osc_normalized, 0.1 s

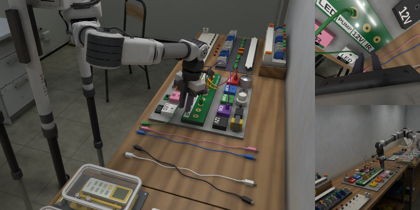R 622 -6 65, -10 -11 -99, 84 -54 -3, 22. Base. Camera 799 -908 677, -25 80 -55, 95 30 0

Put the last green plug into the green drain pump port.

[-0.025, -0.017, 0.002, 0.069, -0.024, 0.161, 0.60, 0.000, 0.000, 0.000]
